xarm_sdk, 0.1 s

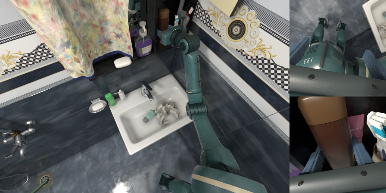R 385 -789 1256, 68 -68 -27, -70 -71 0, 53. L 287 -33 1409, 0 0 -100, 0 -100 0, 110. Camera 270 -202 1672, 17 -44 -88, -95 -30 -3
right.set_servo_cartesian([385.1, -788.7, 1256.4, 179.4, -74.5, -44.2])
right.set_gripper_position(406)
left.set_servo_cartesian([286.8, -32.7, 1408.9, 179.9, 0.0, 0.1])
left.set_gripper_position(850)

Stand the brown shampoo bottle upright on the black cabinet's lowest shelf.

right.set_servo_cartesian([385.0, -788.7, 1256.4, 179.4, -74.5, -44.2])
right.set_gripper_position(370)
left.set_servo_cartesian([286.8, -32.8, 1409.0, 179.9, 0.0, 0.1])
